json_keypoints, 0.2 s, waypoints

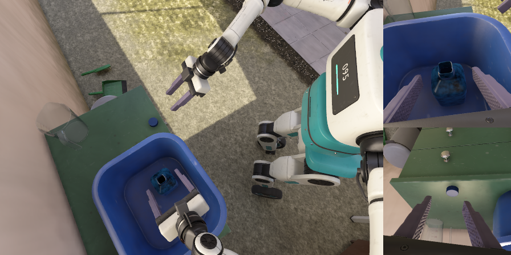R 623 69 114, 56 32 -77, -50 87 0, 60. L 566 367 116, 59 -49 -64, -64 -77 0, 96. Camera 458 410 767, 10 -35 -93, -97 -23 -1
{"right": {"points": [556.4, 30.3, 205.8, 643.0, 34.2, 113.7, 603.1, 103.6, 113.9]}, "left": {"points": [495.0, 425.7, 193.7, 528.8, 322.7, 116.3, 602.5, 411.7, 116.4]}}

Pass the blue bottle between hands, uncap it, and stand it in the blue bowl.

{"right": {"points": [556.4, 30.4, 206.1, 642.9, 34.3, 113.8, 602.9, 103.7, 114.1]}, "left": {"points": [477.0, 441.7, 236.7, 510.5, 338.7, 159.3, 584.4, 427.5, 159.3]}}
